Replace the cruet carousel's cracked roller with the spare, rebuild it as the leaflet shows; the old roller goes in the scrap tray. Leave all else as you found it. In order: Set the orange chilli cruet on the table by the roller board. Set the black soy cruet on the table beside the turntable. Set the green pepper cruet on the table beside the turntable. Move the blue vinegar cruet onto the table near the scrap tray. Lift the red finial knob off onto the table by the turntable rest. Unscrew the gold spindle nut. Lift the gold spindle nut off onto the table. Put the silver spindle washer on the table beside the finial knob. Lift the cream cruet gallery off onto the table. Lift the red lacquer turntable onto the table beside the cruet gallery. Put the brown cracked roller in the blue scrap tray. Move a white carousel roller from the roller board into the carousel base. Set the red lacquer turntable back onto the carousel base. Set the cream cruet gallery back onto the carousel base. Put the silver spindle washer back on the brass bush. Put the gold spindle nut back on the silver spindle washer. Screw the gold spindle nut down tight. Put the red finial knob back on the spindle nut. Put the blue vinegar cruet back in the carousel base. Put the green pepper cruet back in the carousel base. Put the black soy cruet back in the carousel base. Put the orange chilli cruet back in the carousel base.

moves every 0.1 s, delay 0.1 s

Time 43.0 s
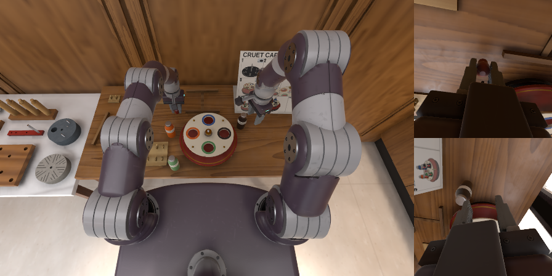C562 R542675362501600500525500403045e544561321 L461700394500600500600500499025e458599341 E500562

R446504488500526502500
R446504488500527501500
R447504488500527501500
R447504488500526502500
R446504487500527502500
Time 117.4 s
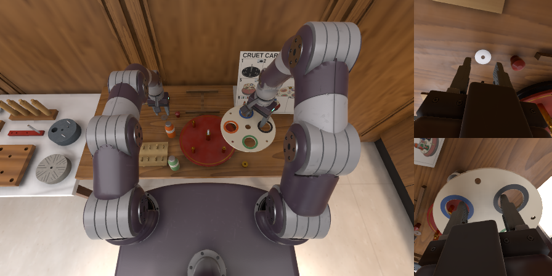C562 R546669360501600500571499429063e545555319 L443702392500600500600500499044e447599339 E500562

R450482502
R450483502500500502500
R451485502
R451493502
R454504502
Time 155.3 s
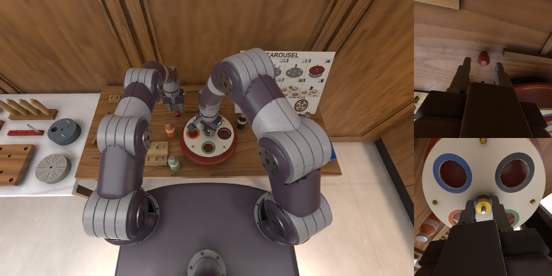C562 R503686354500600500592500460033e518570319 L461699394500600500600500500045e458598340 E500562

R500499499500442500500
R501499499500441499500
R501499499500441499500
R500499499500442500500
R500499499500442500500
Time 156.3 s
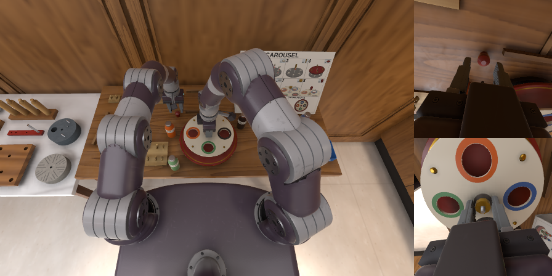C562 R503686354500600500475500597033e519570319 L461699394500600500600500500045e458598340 E500562

R501499500501442499500
R501499499501441499500
R500499499500442500500
R500499499500442500500
R501499499500450500486
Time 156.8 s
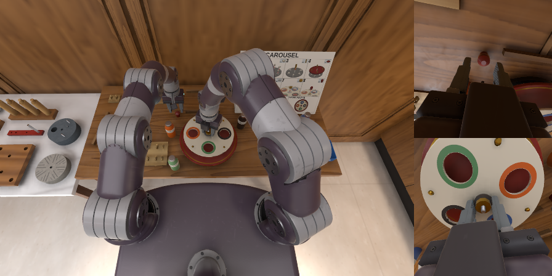C562 R503686354500600500400500508033e519570319 L461699394500600500600500500045e458598340 E500562

R501499499500492500500
R500499499500536500500
R501499499500555500500
R500499499500559501500
R500499499500559501492
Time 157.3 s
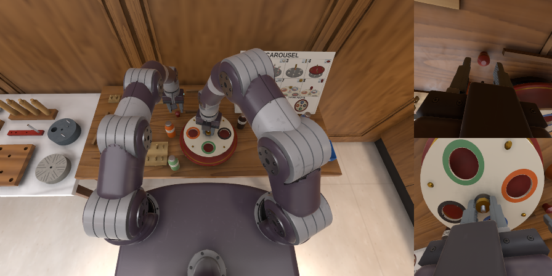C562 R503686354500600500418500557026e519570319 L461699394500600500600500500045e458598340 E500562

R500499499500558500504
R500499499500559500500
R500499499500558501500
R499499500500558501500
R499499500500558501500
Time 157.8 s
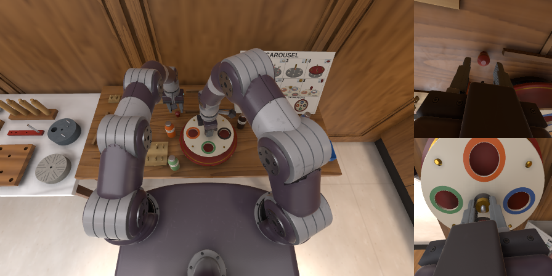C562 R503686354500600500515500599025e519570319 L461699394500600500600500500045e458598340 E500562

R499499500500559501500
R499499500500559501500
R500499501500558501500
R500499501500558501500
R500499501501559501500
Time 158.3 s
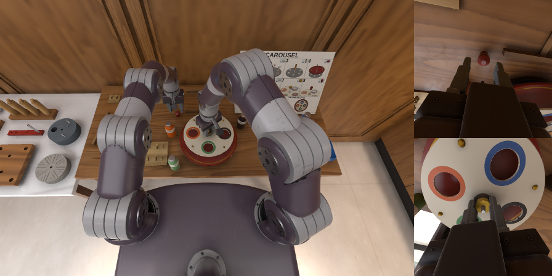C562 R503686354501600499596499529025e519571320 L461699395500600500600500500045e458598340 E500562

R500499501501559501500
R500499501501558501500
R500499501501558501500
R501499501501558501500
R501499501501559501500
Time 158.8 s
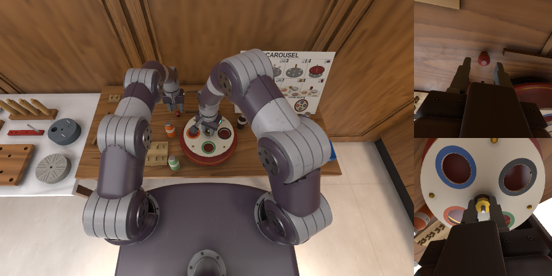C562 R503686354501600499569499427025e519571320 L461699395500600500600500500045e458598340 E500562

R501499501501559501500
R501499501501559501500
R501499500501558501500
R502499500501558500500
R502499500501559500500
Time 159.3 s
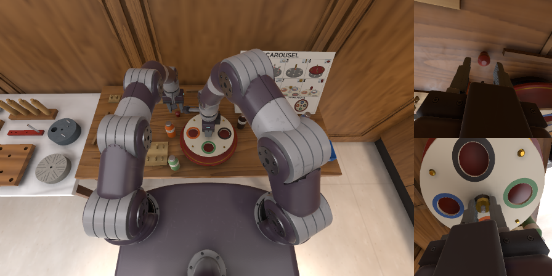C562 R503686354500600499464499407025e519571320 L461699394500600500600500500045e458598340 E500562

R502499500501551500514
R501499500501509500508
R501500499501464500500
R501500498500445499500
R500499499500441499500
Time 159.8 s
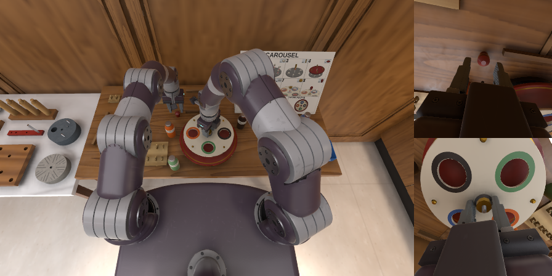C562 R503686354500600500460500408033e518571319 L461699394500600500600500500045e458598340 E500562

R500499499500442500500
R501499499500442500500
R501499499500442500500
R500499499500442500500
R500499499500441500500
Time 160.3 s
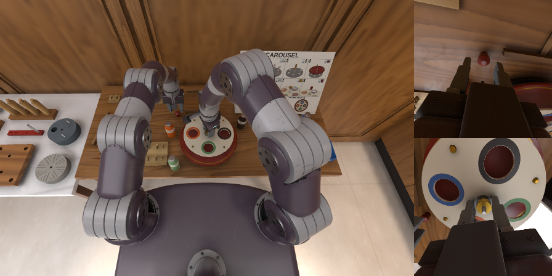C562 R503686354500600500573500431033e519571319 L461699394500600500600500500045e458598340 E500562

R500499499501441500500
R501499499501442500500
R501499499500442499500
R501500499500442499500
R500500499500442499500
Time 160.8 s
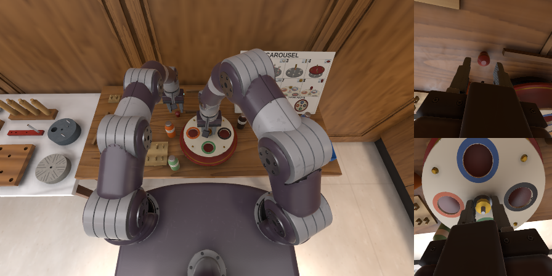C562 R503686354500600500597500526033e519571319 L461699394500600500600500500045e458598340 E500562

R500499499500442499500
R500499499500441500500
R501499499500441500500
R501499499501442500500
R500499499501442500500
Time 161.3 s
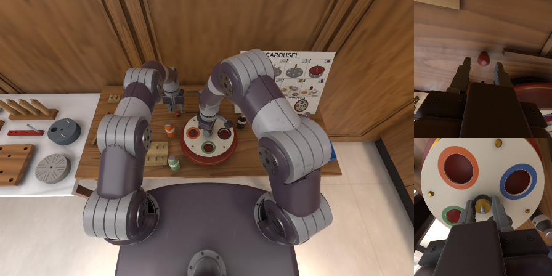C562 R503686354500600500519500598033e519571319 L461699394500600500600500500045e458598340 E500562

R500499499500441499500
R501499499500442499500
R501499499501442500500
R500499499501441500500
R500499499500442499500
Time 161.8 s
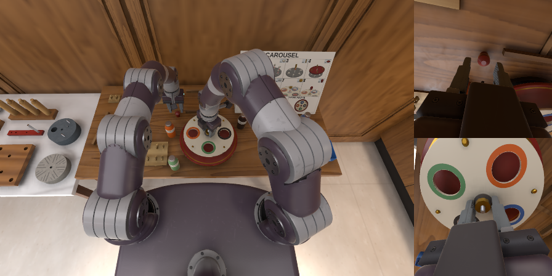C562 R503686354500600500420500560033e519571319 L461699394500600500600500500045e458598340 E500562

R501499499500442499500
R501499499500446500500
R500499499500467500500
R500499499500488500500
hold
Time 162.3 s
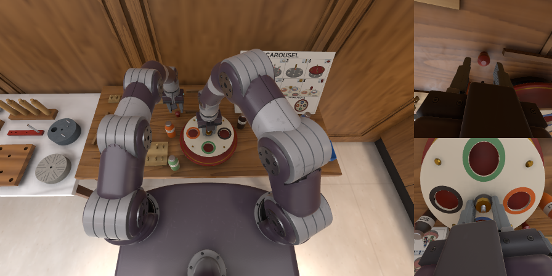C562 R503686354501600500402500478033e518571319 L461699394500600500600500500045e458598340 E500562

hold
R501500499500524501486
R501500499500547501500
R500499499500554500500
R500499499500554500500
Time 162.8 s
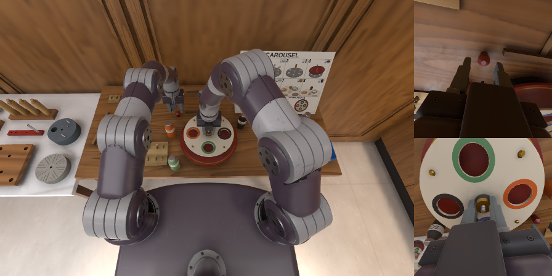C562 R503686354500600500406500533025e519571319 L461699394500600500600500500045e458598340 E500562

R500499499500554500500
R500499499500554500493
R500499499500554501504
R500499499500554501500
R500499500500554500500
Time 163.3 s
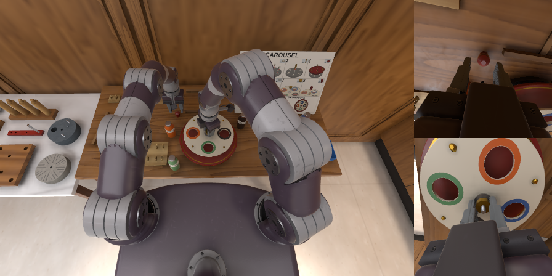C562 R503686354500600500470500596025e519571319 L461699394500600500600500500045e458598340 E500562

R499499500500555500500
R499499500500554501500
R499499500500554501500
R499498500500554501500
R500498501500554501500
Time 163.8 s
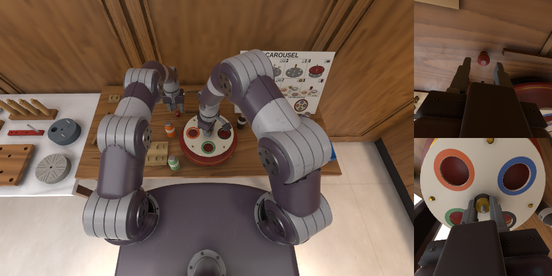C562 R503686354501600500575500566025e518571320 L461699395500600500600500500045e458598340 E500562

R500498501501554501500
R500498501501554501500
R500498501501554501500
R500498501501555501500
R500498501501554501500
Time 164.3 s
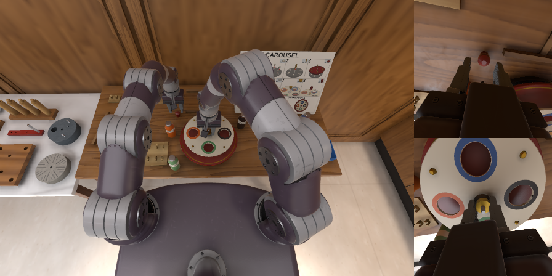C562 R503686354501600499598499479025e518571320 L461699395500600500600500500045e458598340 E500562

R501498501501554501500
R501498501501555501500
R501499499500500500500
R500499498500476500490
hold
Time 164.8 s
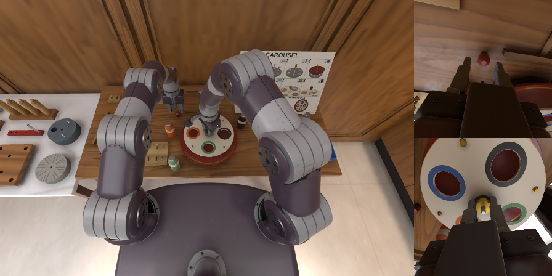C562 R503686354500600499575499434026e518571319 L461699394500600500600500500045e458598340 E500562

hold
R501499498500500500504
R501499498500500500520
L501508499
R500499499 L502523499
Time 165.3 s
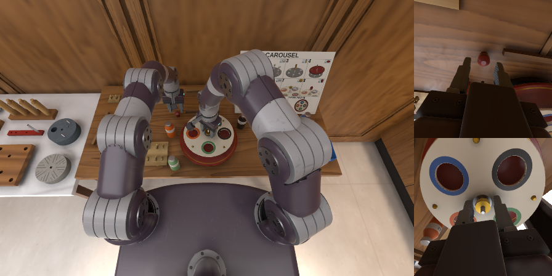C562 R503686354501600499575499434045e518571319 L461700395500600500600500500045e458600340 E500562

R500500500 L501524499
L501514499
L500505499
hold
hold
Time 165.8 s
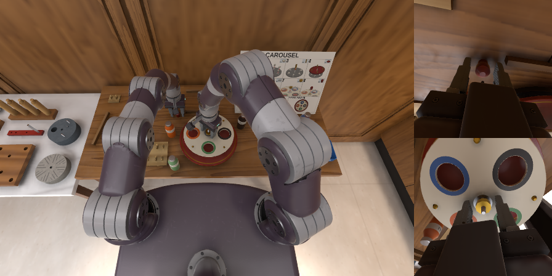C562 R503686354501600499575499434045e518571319 L461708394500600500600500500045e458606341 E500562

hold
L501499499500501500476
hold
hold
hold
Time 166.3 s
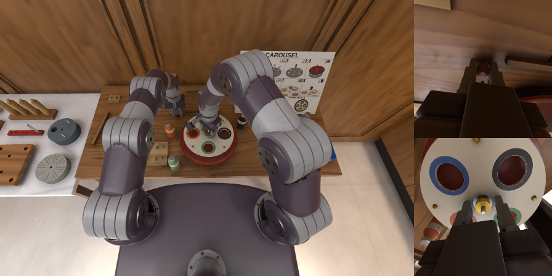C562 R503686354501600499575499434045e518571319 L462708394500600500600500499025e458606341 E500562

R501494499 L500497499
R504475500500499500500 L500491499
R512460501500498500517 L501482498
R528466504500495500500 L502466497
R543480508500493500500 L505454494
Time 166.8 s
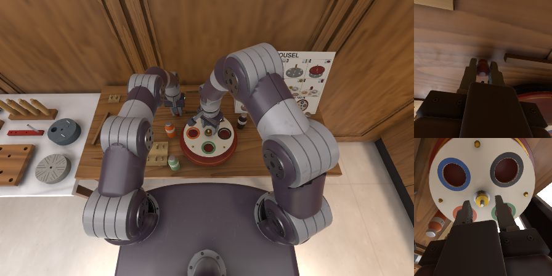C562 R507675355500600500577500436062e525562315 L462702394500600500600500499025e458599340 E500562

R551493510500492500500 L515455485
R553501510500491499500 L526464475
R553504510500490499500 L533474468
R553505510500490499500 L536481463
R553505509501491499500 L537486462
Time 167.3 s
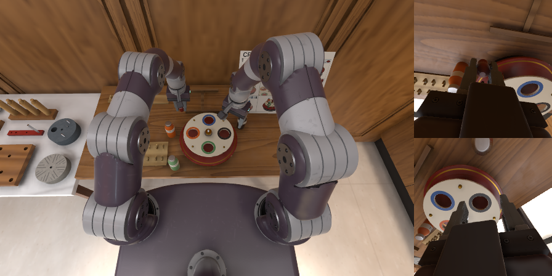C562 R533673360499600499587500450062e540561319 L473683383500600501600500499025e466577331 E500562

R553504509501491499500 L538488462
R553504510500491499500 L538488461
R553505510500491499500 L538488461
R553505510501491498500 L538489462
R553505510501491498500 L534490465
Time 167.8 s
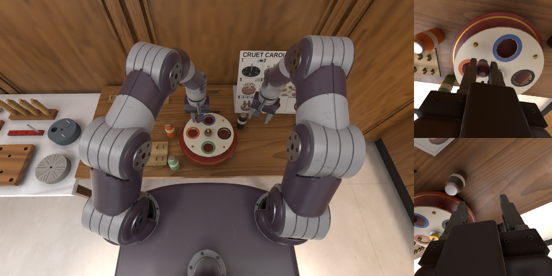C562 R564677366499600500594501467062e556566323 L496676361500600500600500499025e477566319 E500562

R553504510500490499500 L519493479
R552504509500490499500 L505498493
R552505510501491498500 L500500499500500500500
R551505510501491498500
R552504509500491499500
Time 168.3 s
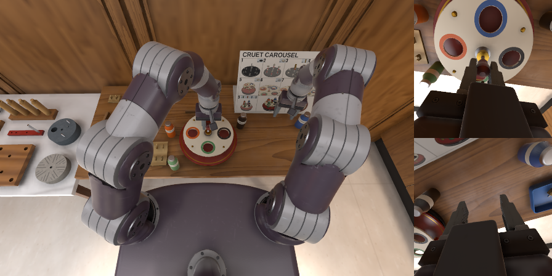C562 R590679371500600500599500483062e573575325 L501675355500600500600500499025e480564315 E500562

R552504509500491499500
R552505509501491499500
R546504508501492499500
R527502504500495499500
R508500500
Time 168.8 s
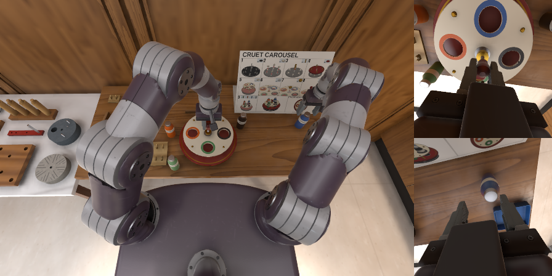C562 R617682376499600499600501499062e585588326 L501675355500600500600500499025e479564315 E500562

R500499499
R499498499501500499500
hold
hold
hold
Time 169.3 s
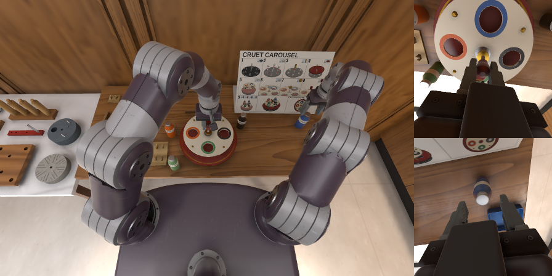C562 R617682376500600500600500499062e585588326 L501675355500600500600500499025e480564316 E500562

hold
R498499500
R497499500
hold
hold
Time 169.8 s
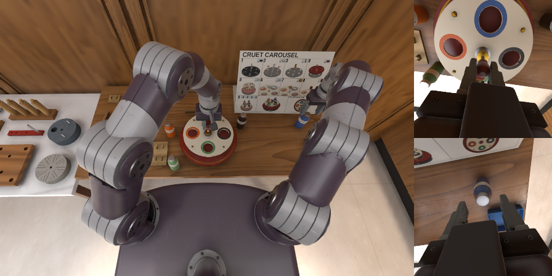C562 R617682376500600500600500499062e585588327 L501675355500600500600500499025e480564316 E500562

hold
L499500499
L499502499
L499504499
L499504499
L499504499
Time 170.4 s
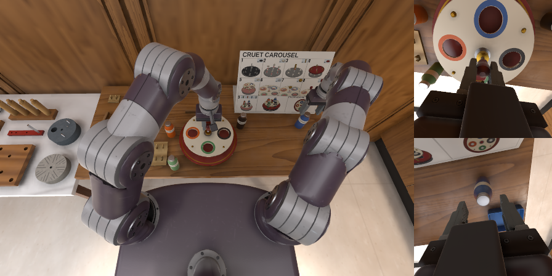C562 R617682376500600500600500499062e585588327 L501676355500600500600500499025e480565316 E500562

L499505499
L499505499
L499504498500500499500
L499504499
L499504499
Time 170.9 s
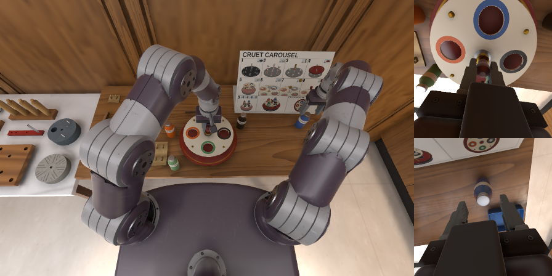C562 R617682376500600500600500499062e585588327 L501679355500600500600500499025e481567317 E500562

L499503499
hold
hold
hold
L500501498
L500500498
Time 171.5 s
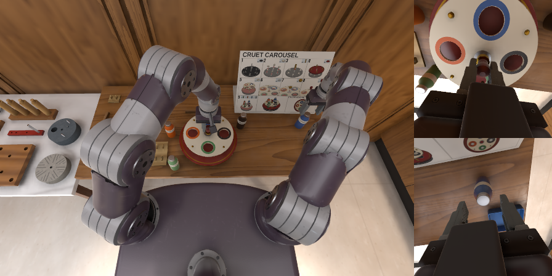C562 R617682376500600500600500499062e585588327 L501679356500600500600500499025e481567318 E500562

L499499499
hold
hold
hold
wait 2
R499501499 L500499499500500500520
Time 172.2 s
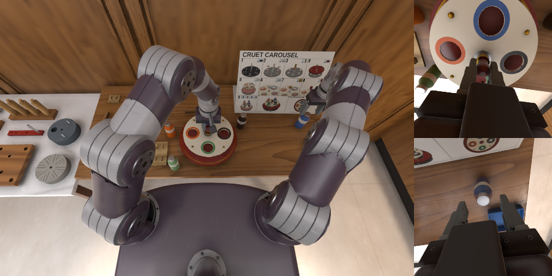C562 R617682376500600500600500499062e585588327 L501679355500600500600500499025e481567317 E500562

R499513499
R500526499
R500532500
R499530499
R499519499
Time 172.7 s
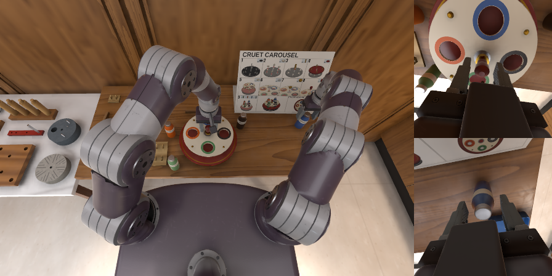C562 R617696376500600499600500499062e586598328 L501679355500600500600500499045e481567317 E500562

R499507499
L499499498
hold
hold
R499499499501500500474
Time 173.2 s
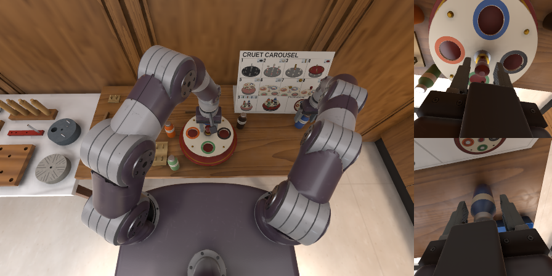C562 R617698376500600500600500499062e586600329 L501679355500600500600500499045e481567317 E500562

hold
hold
hold
R499495499 L499496499
R499475499500500500494 L498479499
R496454499 L495463496500500500517
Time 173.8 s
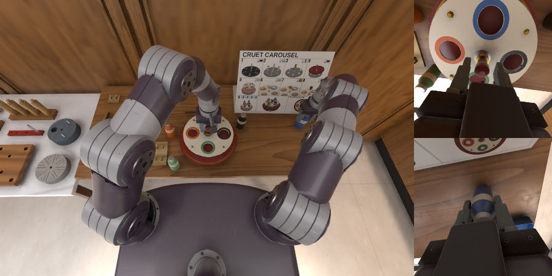C562 R617696376500600500600500499041e586596328 L501678355500600500600500499045e480564316 E500562

R481450498 L483467486
R465459497 L472482476
R454472497 L466498472
R447482497 L464510471
R445489497 L464516471
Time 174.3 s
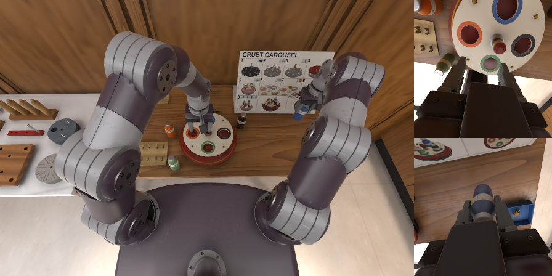C562 R599676376501600501600499499041e575576326 L487669344501600500600499499062e471554308 E500562

R444491496 L464517471
R443491496 L464517470
R444491496 L465517471
R443492495 L465517470
R443492496 L468516473
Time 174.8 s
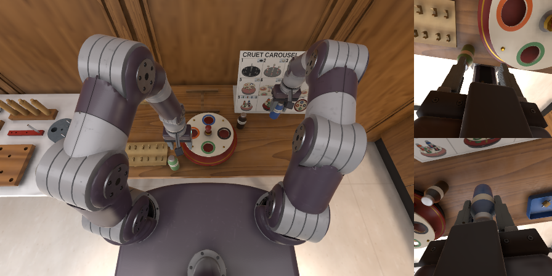C562 R569672374501600501600499499041e558567325 L468679329501600500600499499062e463555308 E500562

R443492496 L480509483
R444492496 L493502494
R445492496
R444492496
R444492496
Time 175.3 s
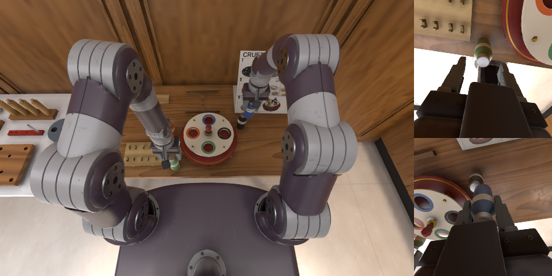C562 R542669373501600500600499499041e541563323 L463682325500600500600500499062e460557308 E500562

R443492496
R444494496
R446498495
R451509496
R458519497
